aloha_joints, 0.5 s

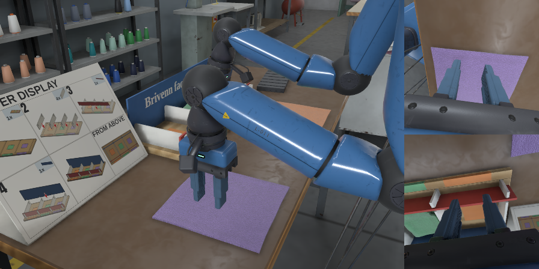R joints -7 10 102 -1 -100 5, 533 -160 136, 21 1 -98, -4 100 0, 36. L joints 0 -11 122 5 -111 -91, 357 199 116, 0 -8 -100, 100 -6 0, 36. Torso joints 757. Base. Camera 104 711 527, 42 -80 -44, -89 -46 -1
[-0.007, -0.190, 2.134, 0.079, -1.945, -1.597, 0.38, -0.126, 0.178, 1.775, -0.016, -1.743, 0.084, 0.39, 0.757, 0.000, 0.000, 0.000]

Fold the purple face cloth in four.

[-0.018, -0.190, 2.136, 0.076, -1.946, -1.587, 0.38, -0.118, 0.176, 1.776, -0.012, -1.742, 0.078, 0.39, 0.757, -0.001, 0.060, 0.000]
